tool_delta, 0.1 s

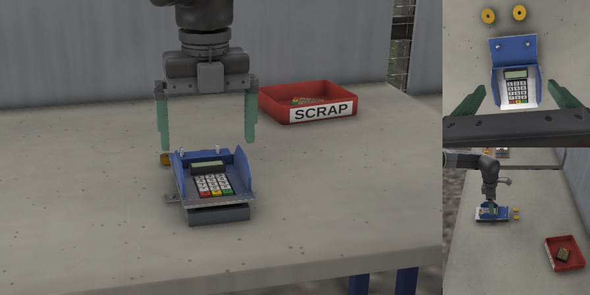R -24 297 768, 0 100 0, 98 0 20, 110. Base. Camera 390, -1 38 93, 100 1 0

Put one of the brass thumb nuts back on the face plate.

R509502499500500501460 B500500500
